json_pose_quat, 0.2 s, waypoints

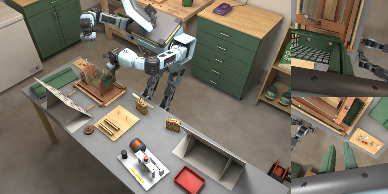R 402 -374 317, 0 0 -100, 69 -73 0, 17. L 424 -107 217, -1 -26 -97, -100 0 1, 2. Base. Camera 1317 1075 1440, -50 -48 -72, -67 74 -3
{"right": {"position": [0.402, -0.374, 0.317], "rotation": [0.001, 0.929, 0.369, 0.000], "gripper": 0.017}, "left": {"position": [0.424, -0.107, 0.217], "rotation": [0.094, 0.701, -0.701, 0.090], "gripper": 0.002}, "base": [0.000, 0.000, 0.000]}

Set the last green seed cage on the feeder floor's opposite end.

{"right": {"rotation": [0.000, 0.928, 0.373, -0.003]}, "left": {"position": [0.423, -0.106, 0.130], "rotation": [0.091, 0.728, -0.673, 0.097], "gripper": 0.000}}
